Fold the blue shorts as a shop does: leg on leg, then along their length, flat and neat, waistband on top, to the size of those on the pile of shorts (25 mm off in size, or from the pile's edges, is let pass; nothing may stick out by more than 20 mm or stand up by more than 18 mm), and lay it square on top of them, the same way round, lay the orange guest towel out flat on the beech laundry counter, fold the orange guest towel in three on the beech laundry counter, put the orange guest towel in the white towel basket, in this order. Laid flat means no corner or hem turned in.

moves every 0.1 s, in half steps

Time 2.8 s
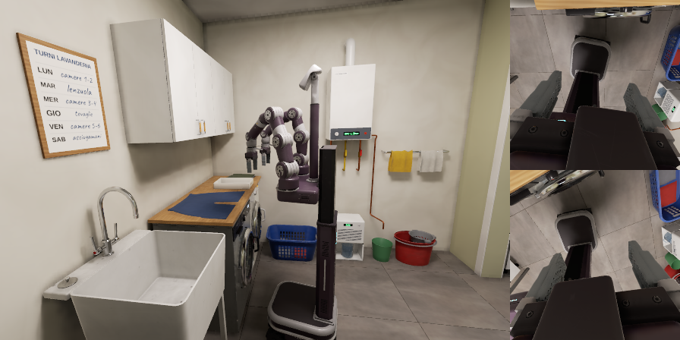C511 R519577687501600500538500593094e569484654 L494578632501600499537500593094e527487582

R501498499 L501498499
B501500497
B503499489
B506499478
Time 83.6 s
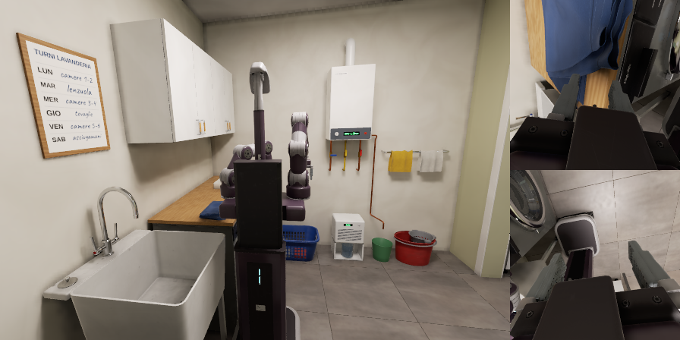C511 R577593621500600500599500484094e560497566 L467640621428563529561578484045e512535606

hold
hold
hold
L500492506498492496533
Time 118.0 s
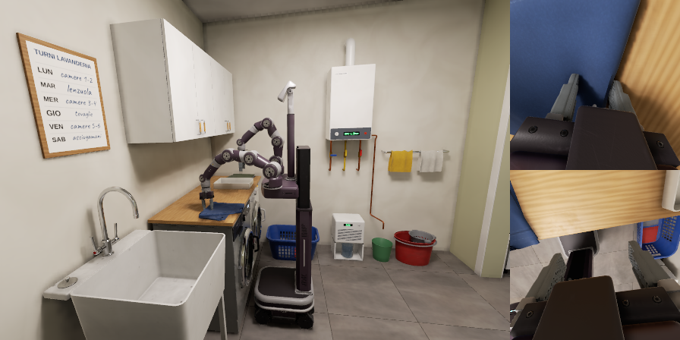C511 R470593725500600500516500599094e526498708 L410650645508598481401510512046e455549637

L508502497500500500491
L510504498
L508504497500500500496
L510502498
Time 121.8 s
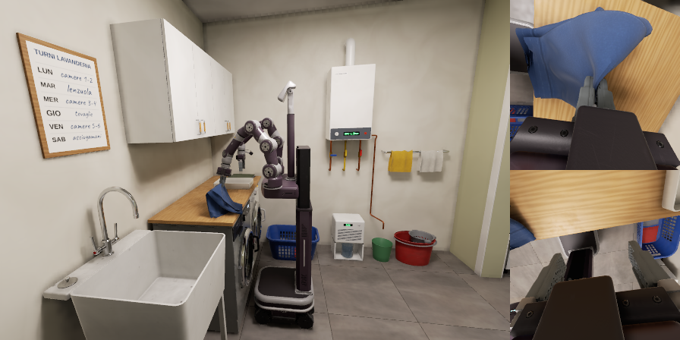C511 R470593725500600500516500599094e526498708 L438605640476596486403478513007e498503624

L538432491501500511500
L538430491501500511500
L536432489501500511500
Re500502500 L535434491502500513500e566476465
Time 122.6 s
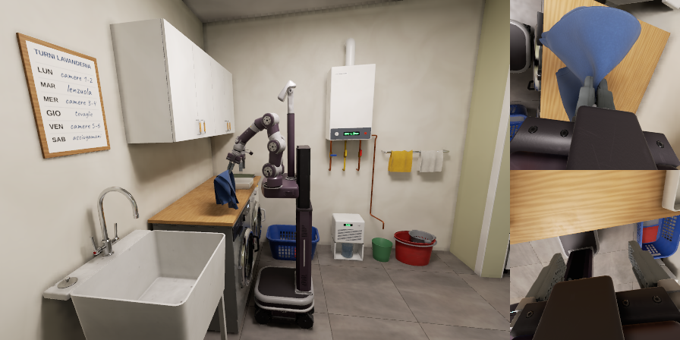C511 R470593725500600500516500599094e526499708 L452580637459591488409461512007e525494610

L511476497
hold
L500496500
hold
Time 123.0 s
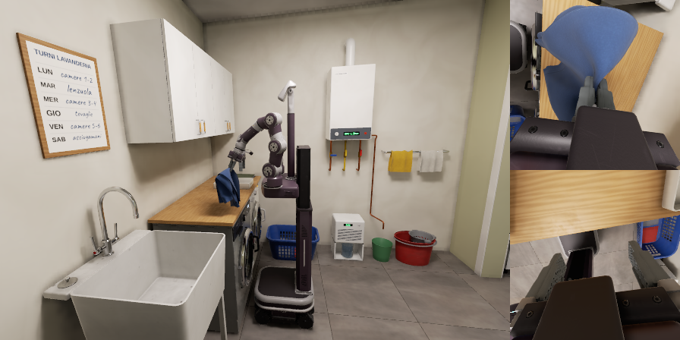C511 R470593725500600500516500599094e526499708 L453578636457590488410458512007e528494608

hold
hold
L501498499500500503500
hold
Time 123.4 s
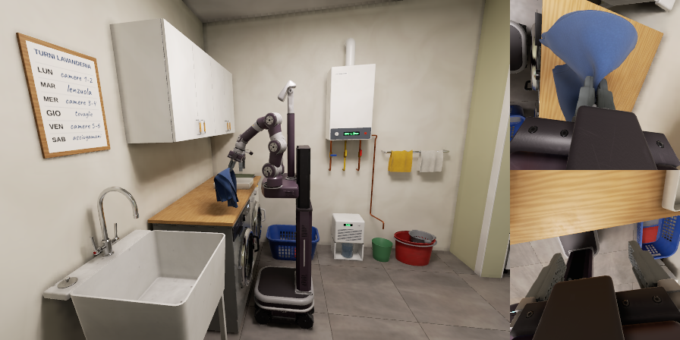C511 R470593725500600500516500599094e526499708 L453578636457589488410458512007e528494608

hold
hold
hold
hold
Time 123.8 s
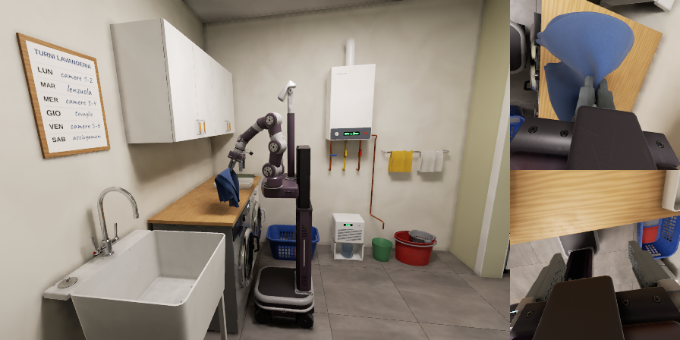C511 R470593725500600500516500599094e526499708 L453578636456589488410458512007e528494608

hold
hold
hold
hold
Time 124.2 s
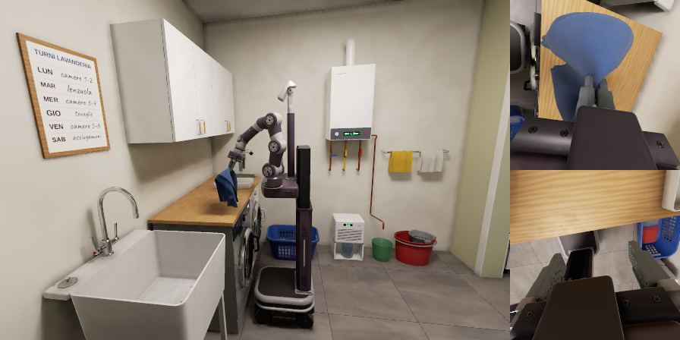C511 R470593725500600500516500599094e526499708 L453578636456589488410458512007e528494608

hold
hold
hold
hold
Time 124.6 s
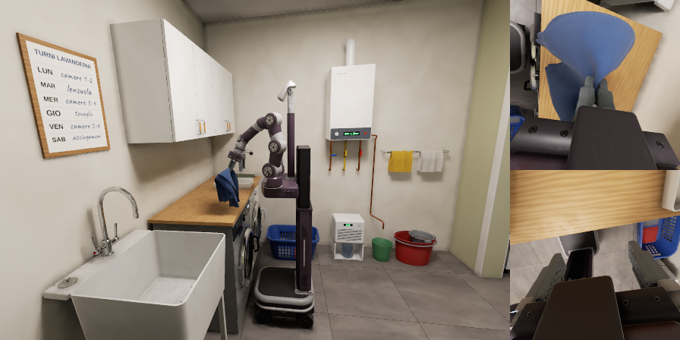C511 R470593725500600500516500599094e526499708 L453578636456589488410458512007e528494608

hold
hold
hold
hold
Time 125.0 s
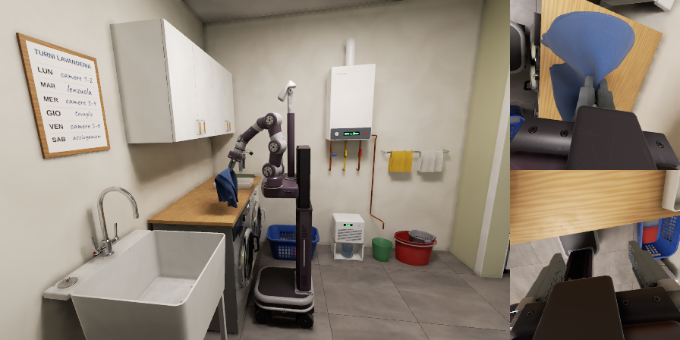C511 R470593725500600500516500599094e526499708 L453578636456589488410458512007e528494608

hold
hold
hold
hold
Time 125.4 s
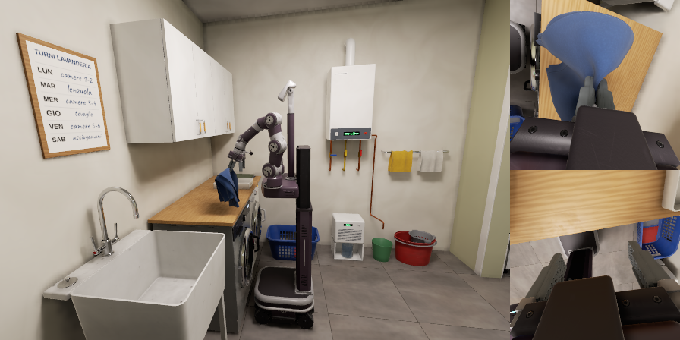C511 R470593725500600500516500599094e526499708 L453578636456589488410458512007e528494608

hold
hold
hold
hold
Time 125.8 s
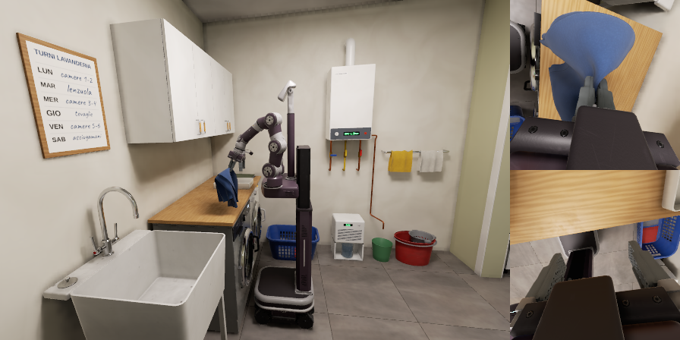C511 R470593725500600500516500599094e526499708 L453578636456589488410458512007e528494608

hold
hold
hold
hold
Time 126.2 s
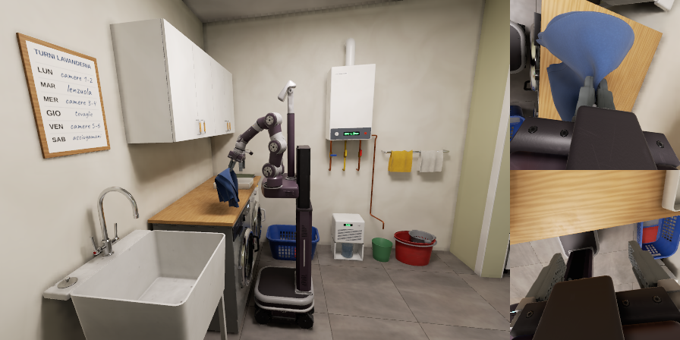C511 R470593725500600500516500599094e526499708 L453578636456589488410458512007e528494608

hold
hold
hold
hold
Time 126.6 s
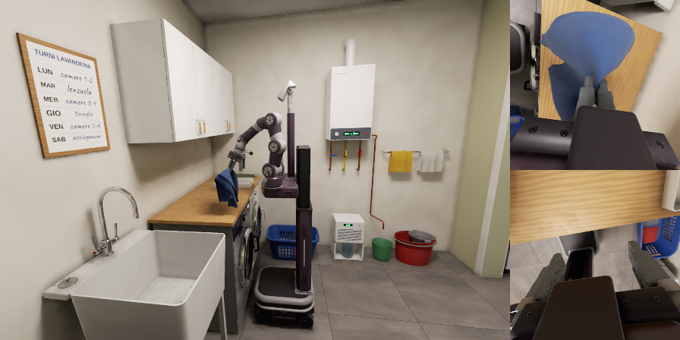C511 R470593725500600500516500599094e526499708 L453578636456589488410458512007e528494608

hold
hold
hold
hold
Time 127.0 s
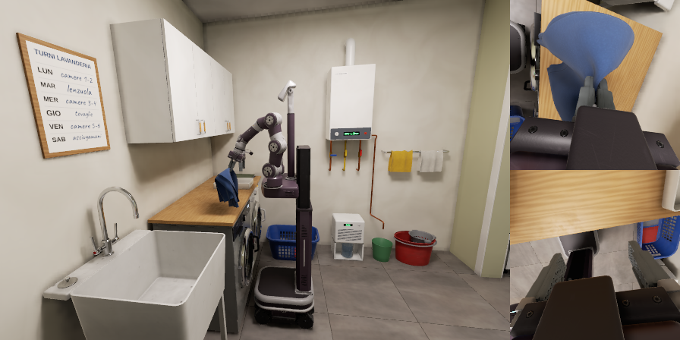C511 R470593725500600500516500599094e526499708 L453578636456589488410458512007e528494608

hold
hold
hold
hold
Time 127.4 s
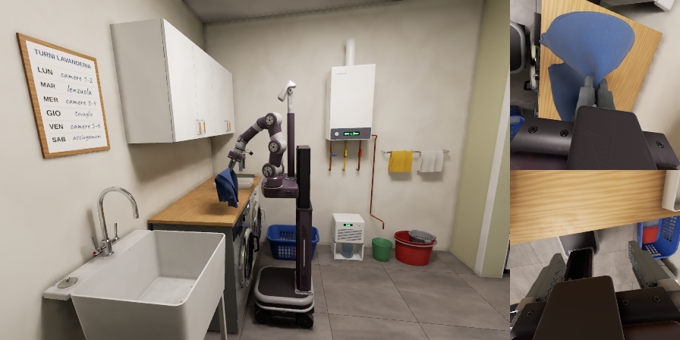C511 R470593725500600500516500599094e526499708 L453578636456589488410458512007e528494608

hold
hold
hold
hold
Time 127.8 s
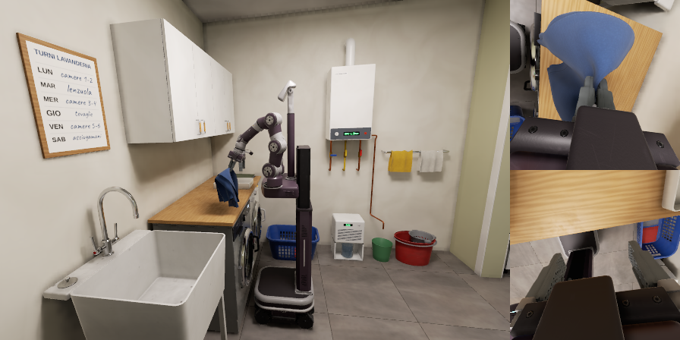C511 R470593725500600500516500599094e526499708 L453578636456589488410458512007e528494608

hold
hold
hold
hold
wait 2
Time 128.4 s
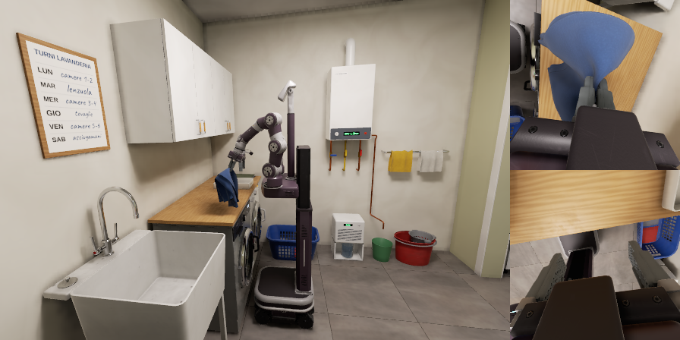C511 R470593725500600500516500599094e526499708 L453578636456589488410458512007e528494608

hold
hold
hold
B499500500
B490500500
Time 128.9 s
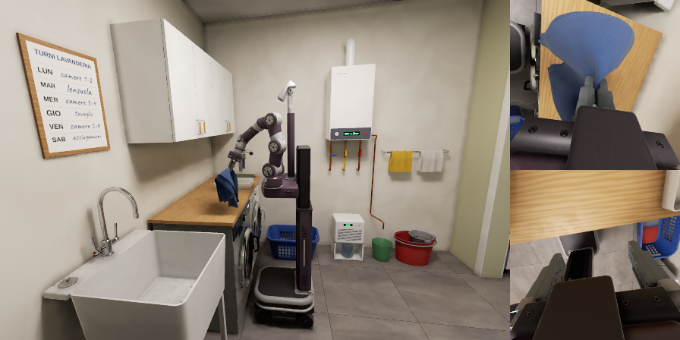C511 R470593725500600500516500599094e526499708 L453578636456589488410458512007e528494608

L503496500 B475500500
B459500500
B449500500
B445500500
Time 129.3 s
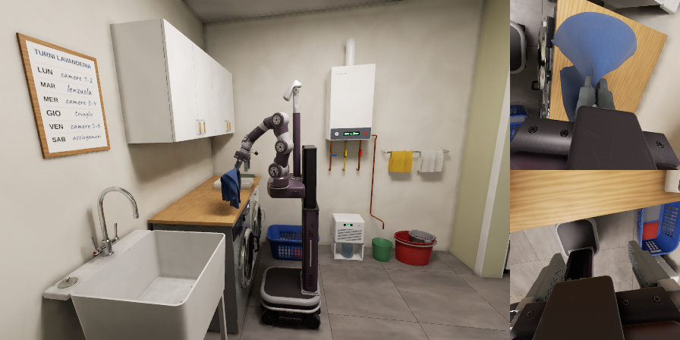C511 R485593723500600500516500599094e542498705 L468578634456589488410458512007e544494605

B448500500
B456500500
B469500500
hold
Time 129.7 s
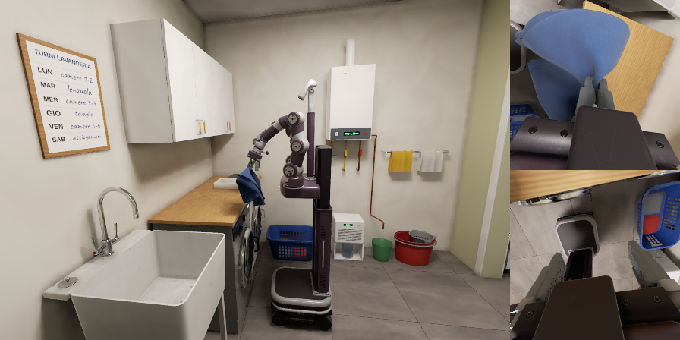C511 R504593720500600500516500599094e559499702 L487577631456589488410457512007e561494603

hold
hold
hold
hold
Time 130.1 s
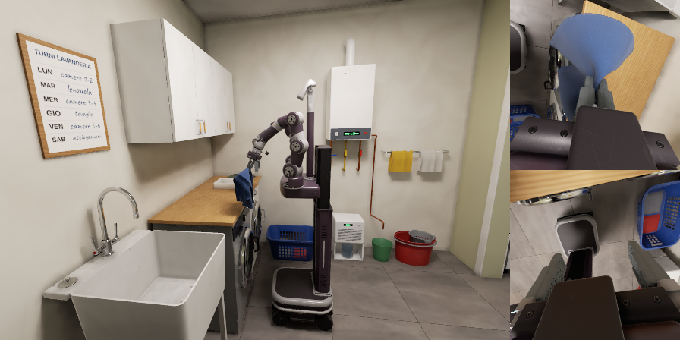C511 R503594720500600500516500599094e559499702 L485578631457589488410458512007e561494602

hold
hold
hold
hold
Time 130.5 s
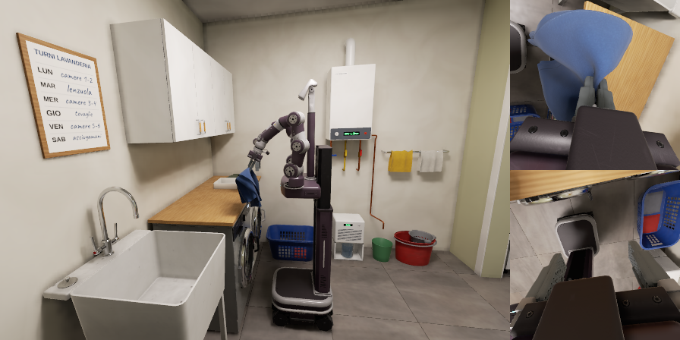C511 R504593720500600500516500599094e559499702 L487578631456589488410458512007e562494602

hold
hold
hold
hold
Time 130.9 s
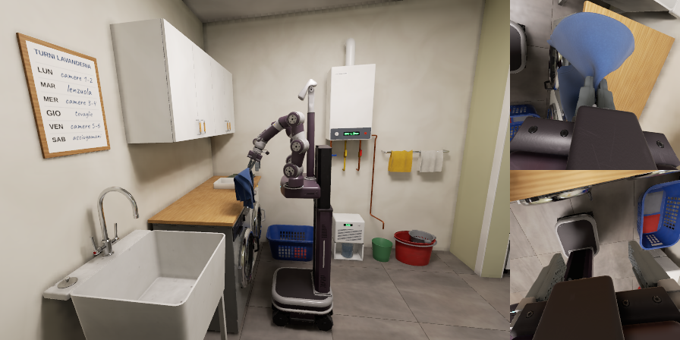C511 R504593720500600500516500599094e559499702 L486578631456589488410458512007e561494602

L503510500500500497500
L503524503498502493500
L503536503498502490500e473496519
L504540504500502492500
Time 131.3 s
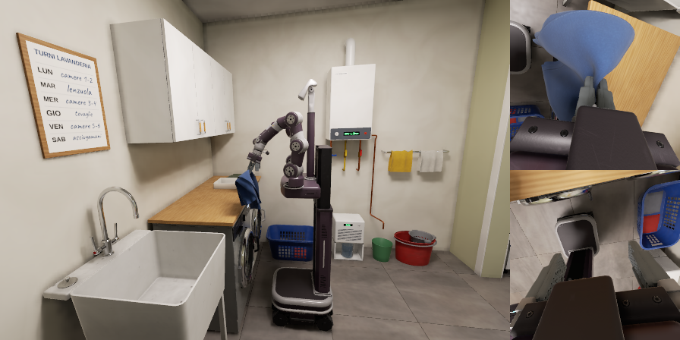C511 R504593720500600500516500599094e559498702 L487582631460591488408462513007e558494605

L504546504500502492500
L504548504500502492500
L504550504500502492500
L504550504500502492500
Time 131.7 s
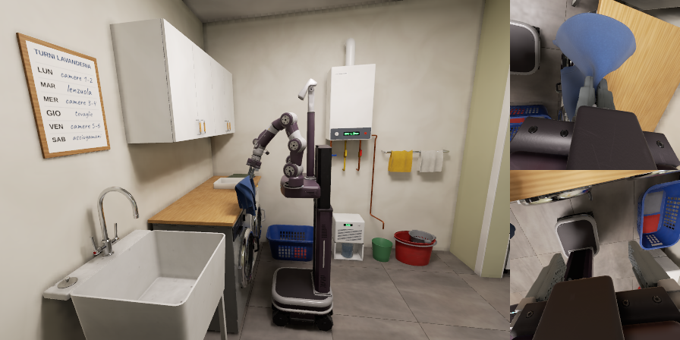C511 R503593720500600500516500599094e559498702 L487593632466593487406468514007e551494610

L503550503498502490500
L503550503498502490500
L501548501500502492500
L499550501500502492500
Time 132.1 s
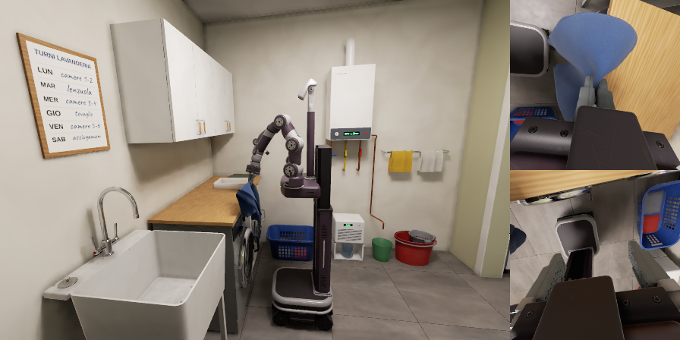C511 R503593720500600500516500599094e559498702 L488604633473595487404475516007e542497615

L493550502500500492500
L490554502500500492500
L487552502500500492500
L487552502500500492500
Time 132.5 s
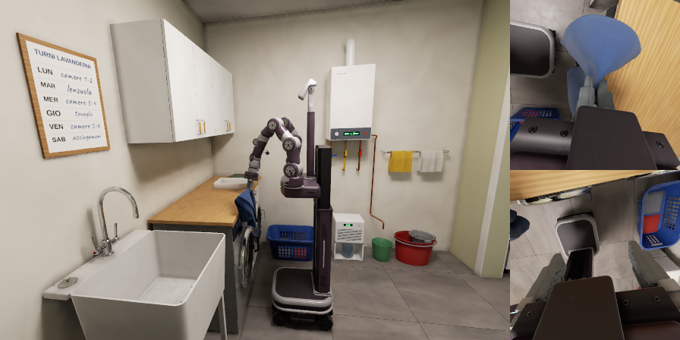C511 R503593720500600500516500599094e559498702 L485615633480597486403482516007e531502621

L486548504500500492500
L489542503498500493500
L490534502498500493500
L492526500500502492500
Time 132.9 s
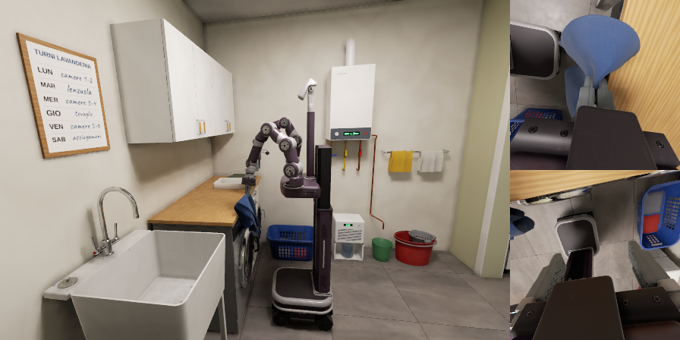C511 R503593720500600500516500599094e559498702 L482625634486598484402488516007e521509626

L497514500500502494500
L500504500
hold
hold
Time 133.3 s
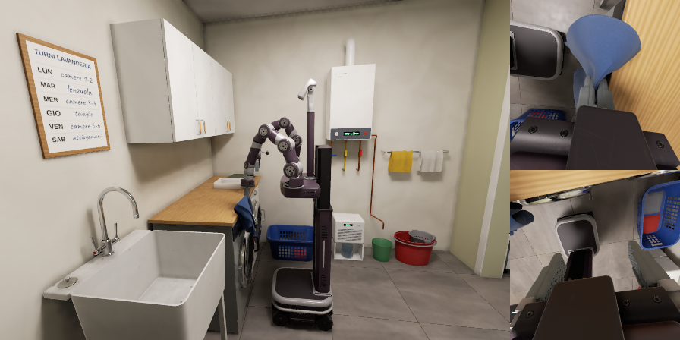C511 R503593720500600500516500599094e559498702 L482627634488598484402491517007e519511627

hold
hold
hold
hold
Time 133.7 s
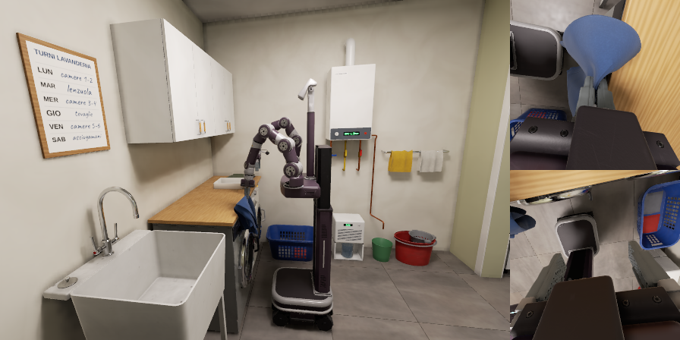C511 R503593720500600500516500599094e559498702 L482627634488598484402491517007e519511626

hold
hold
hold
hold
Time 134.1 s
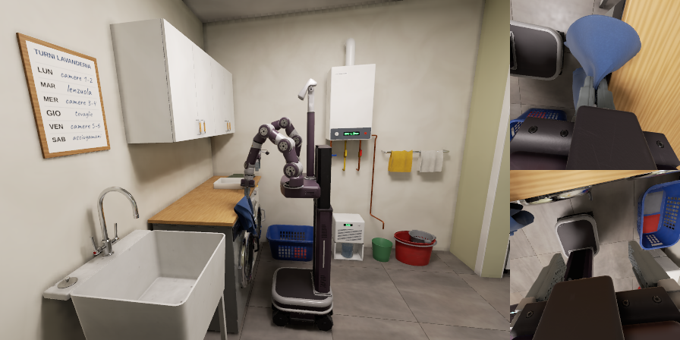C511 R503593720500600500516500599094e559498702 L482627634488598484402491517007e519511626

hold
hold
hold
hold
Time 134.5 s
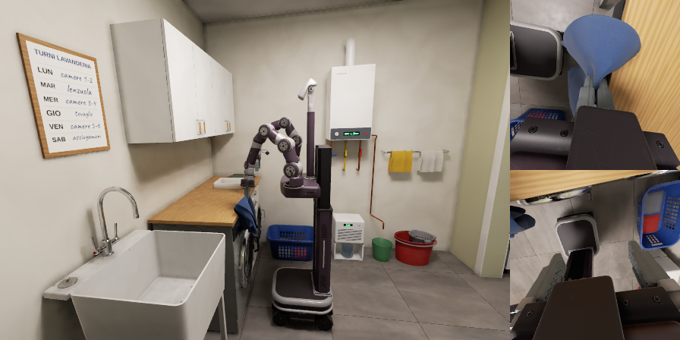C511 R503593720500600500516500599094e559498702 L482627634488598484402491517007e519511626

hold
hold
hold
hold
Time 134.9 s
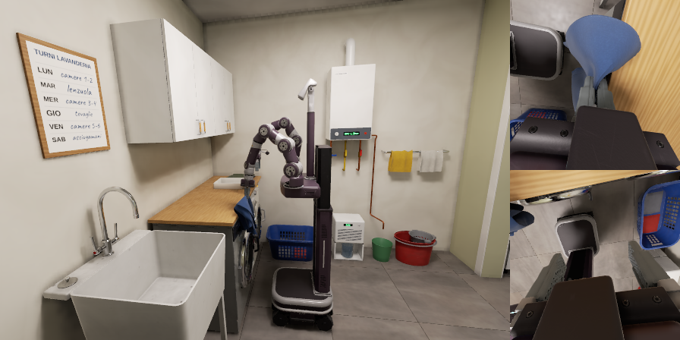C511 R503593720500600500516500599094e559498702 L482627634488598484402491517007e519511626

hold
hold
hold
hold
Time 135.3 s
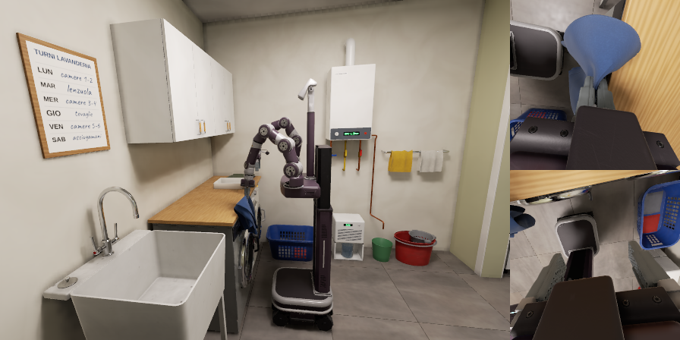C511 R503593720500600500516500599094e559498702 L482627634488598484402491517007e519511626

hold
hold
hold
hold
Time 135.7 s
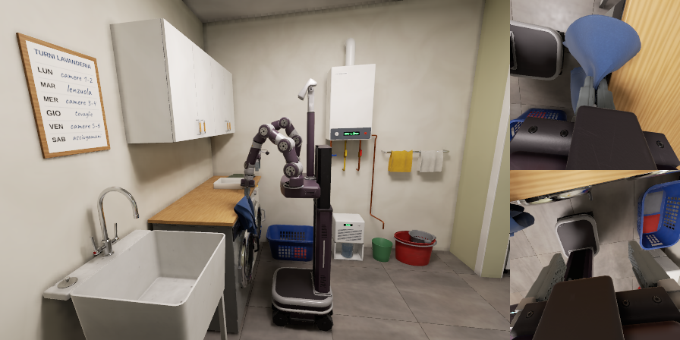C511 R503593720500600500516500599094e559498702 L482627634488598484402491517007e519511626

hold
hold
hold
hold
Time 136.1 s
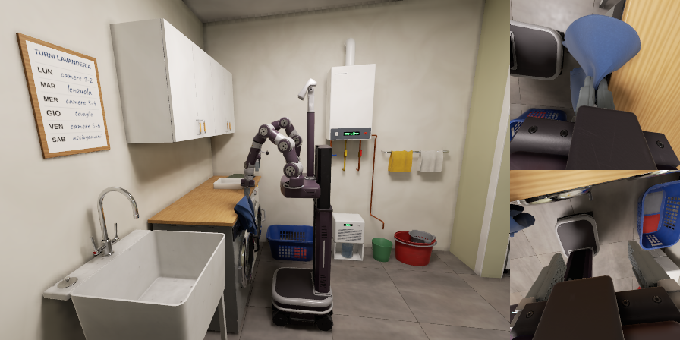C511 R503593720500600500516500599094e559498702 L482627634488598484402491517007e519511626

hold
hold
hold
hold
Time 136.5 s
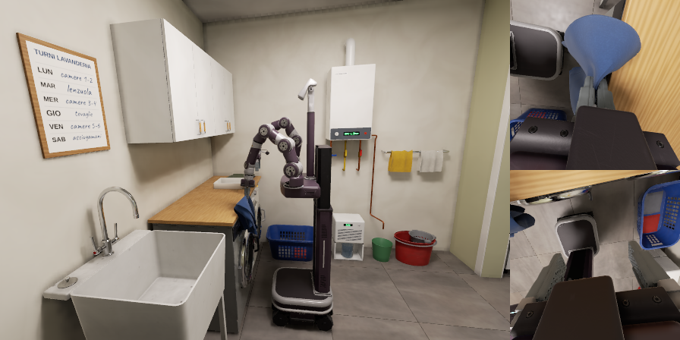C511 R503593720500600500516500599094e559498702 L482627634488598484402491517007e519511626

hold
hold
hold
hold
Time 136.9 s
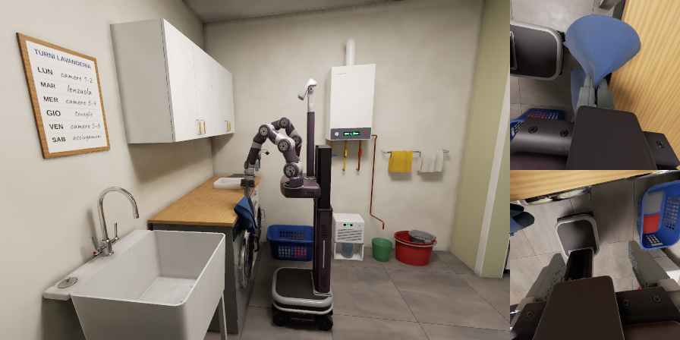C511 R503593720500600500516500599094e559498702 L482627634488598484402491517007e519511626

hold
hold
hold
hold
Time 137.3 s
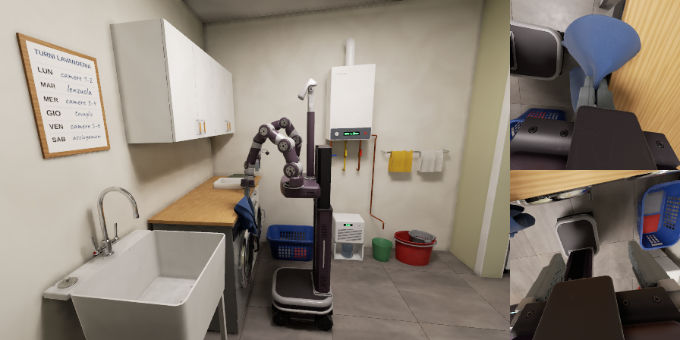C511 R503593720500600500516500599094e559498702 L482627634488598484402491517007e519511626

hold
hold
hold
hold
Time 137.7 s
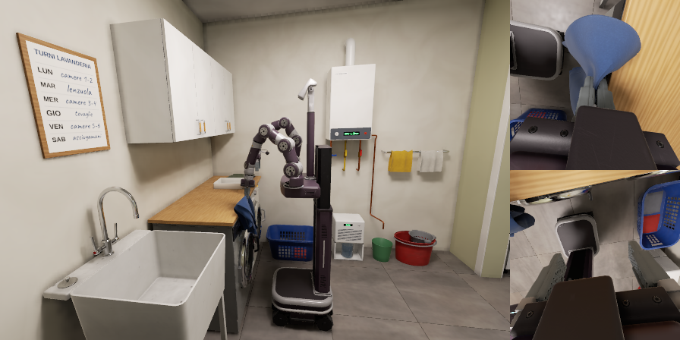C511 R503593720500600500516500599094e559498702 L482627634488598484402491517007e519511626

hold
hold
hold
hold
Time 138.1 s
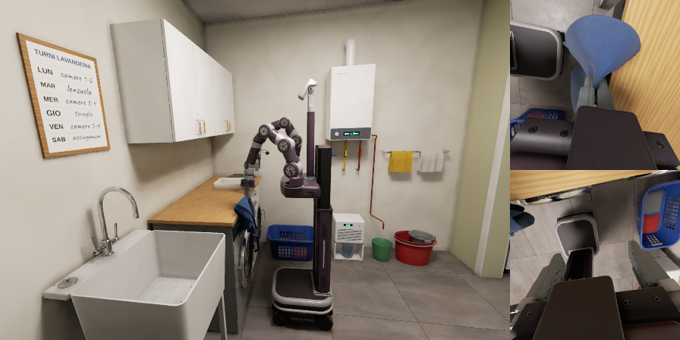C511 R503593720500600500516500599094e559498702 L482627634488598484402491517007e519511626

hold
hold
hold
hold
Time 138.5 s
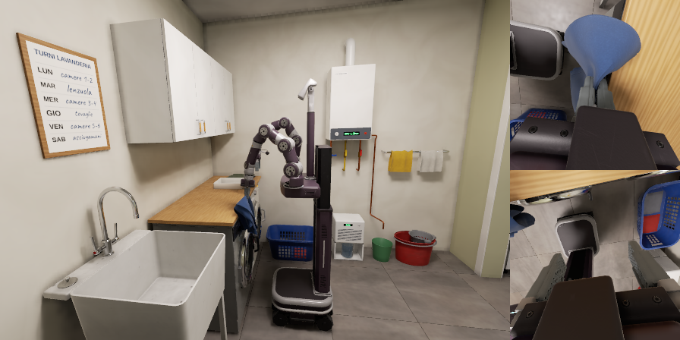C511 R503593720500600500516500599094e559498702 L482627634488598484402491517007e519511626

hold
Re507510498 L494498500e501510496
L485500502500500497500
L477502501
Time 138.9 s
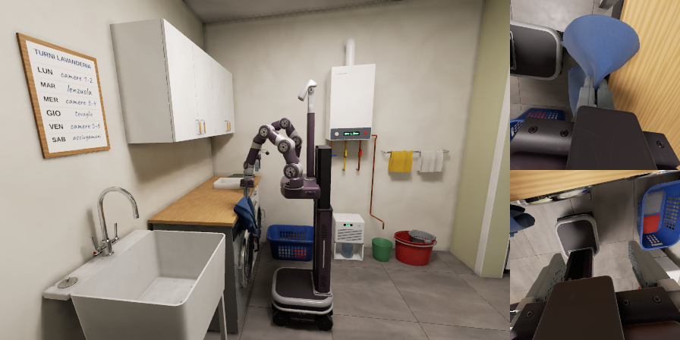C511 R503593720500600500516500599094e560500702 L480628635489598484402492517007e518512626

L473502503
L469504505499498499500
L466504505
L466504505
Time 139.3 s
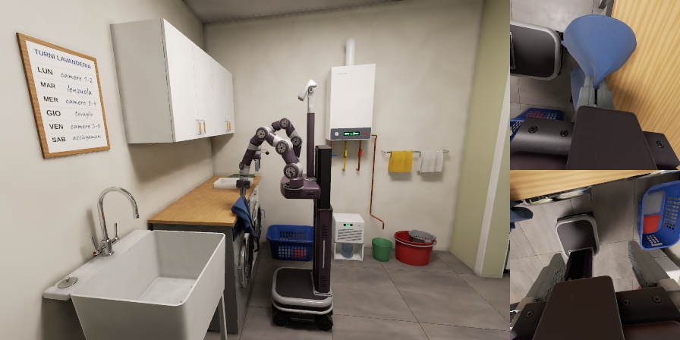C511 R503593720500600500516500599094e560499702 L473629636491598483401493516007e514515627

L466502505501500499500
L466504505
L463506505
L463504505500502500500
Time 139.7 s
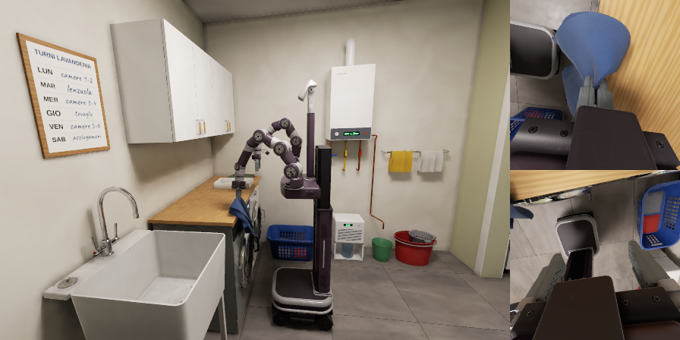C511 R503593720500600500516500599094e560499702 L465630637492598484401494516007e509519628

L466504505499500499500
L466506505
L466506505
L465506506
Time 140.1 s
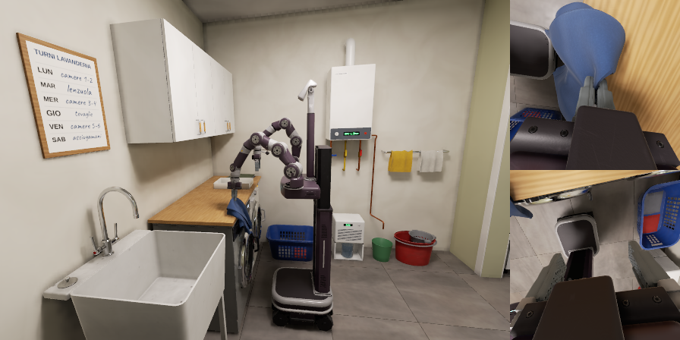C511 R503593720500600500516500599094e560499702 L458632638493598483401496516007e504523629

L465506506
L464508508
L465508506
L463508505
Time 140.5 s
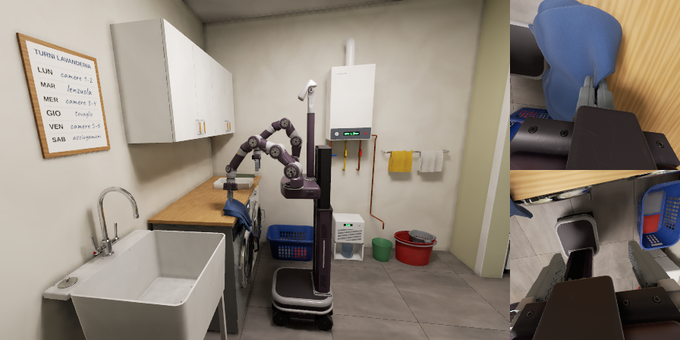C511 R503593720500600500516500599094e560499702 L450634640493598483401496515007e499529630

L463508505501502501500
L465508506
L468508506500500500500
L471506506
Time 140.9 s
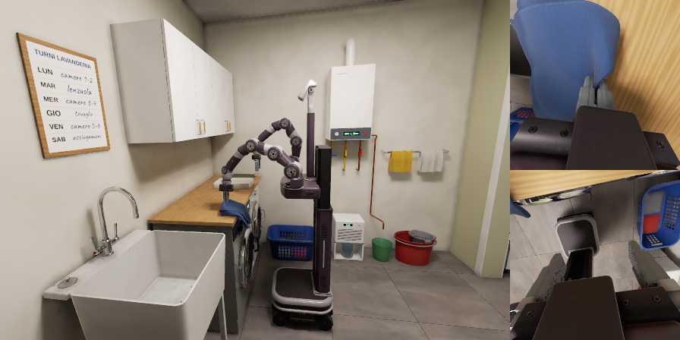C511 R503593720500600500516500599094e560499702 L443637641494598483401496516007e495534630

L475506504
L478504504
L485504502
L492500500
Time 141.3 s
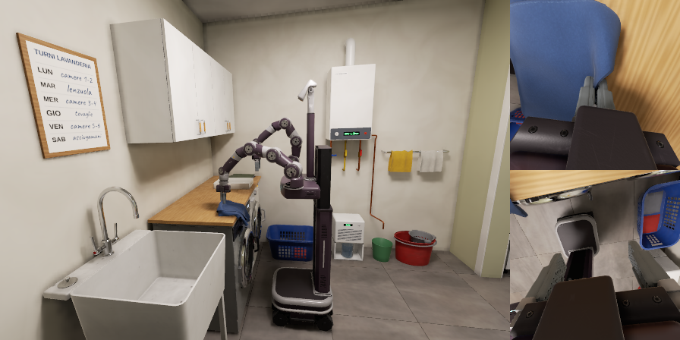C511 R503593720500600500516500599094e560499702 L438638642494598483401497516007e492539631

L497498500
hold
hold
hold
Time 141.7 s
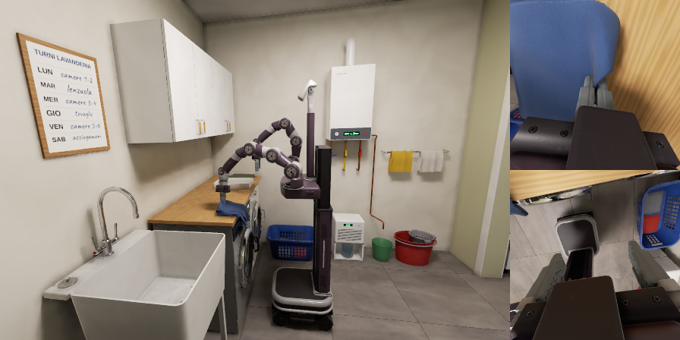C511 R503593720500600500516500599094e560499702 L438638642494598483401496516007e492539631

hold
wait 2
B506496500
B516489500
B529481500
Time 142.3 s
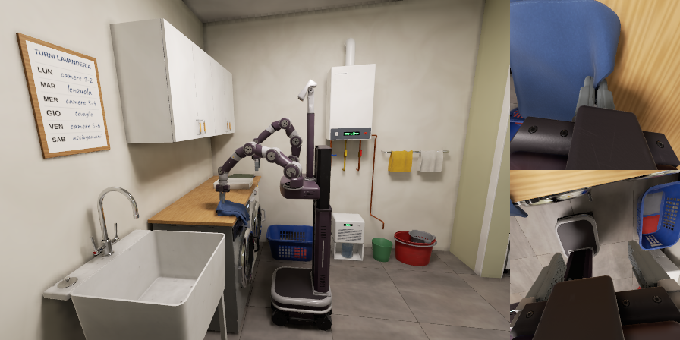C511 R502593721500600501516499599094e558499704 L436638643493598484401496516007e490539633

B539474500
B547468500
B551466501
B551466501
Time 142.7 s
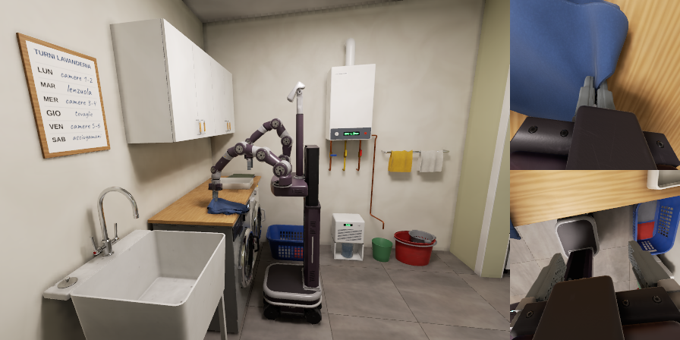C511 R485593737500600500516500599094e541499720 L419638659493598483401496516007e474539648

B546469500
B539474500
B528482500
L507496493501500499500 B516489500
